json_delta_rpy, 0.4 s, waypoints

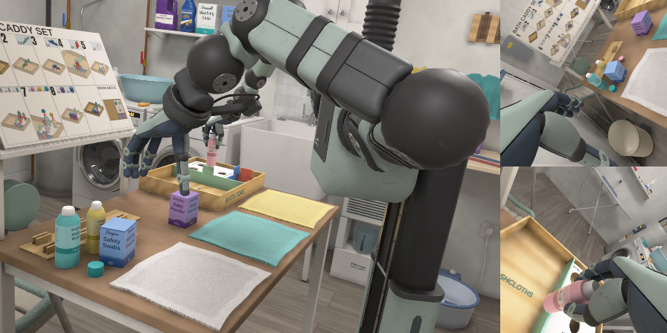R 380 -550 167, 0 0 -100, 80 -60 0, 25, tips 12 20 105, 20 58 106, 5 57 105, -8 36 47. L 409 275 285, 0 0 -100, -76 64 0, 81, tips 13 10 103, 18 -89 104, 3 -89 105, -11 -90 102. Base. Camera 309 889 480, -4 -97 -25, -99 1 12

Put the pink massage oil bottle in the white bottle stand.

{"right": {"position": {"x": -35.8, "y": -92.2, "z": -9.2}, "rotation": {"roll": -0.4, "pitch": 0.0, "yaw": -0.8}, "grip": 0.13, "thumb": {"thumb_x": 1.5, "thumb_y": 16.2, "thumb_z": -4.0}, "index": {"index_x": -1.2, "index_y": -8.9, "index_z": -2.1}, "middle": {"middle_x": -0.1, "middle_y": -6.9, "middle_z": -2.7}, "ring": {"ring_x": 0.0, "ring_y": -0.7, "ring_z": 0.2}}, "left": {"position": {"x": -0.3, "y": -0.2, "z": 0.0}, "rotation": {"roll": -0.1, "pitch": 0.0, "yaw": 0.0}}, "base": {"forward": 0.1, "left": -0.1, "turn_left": 0.0}}
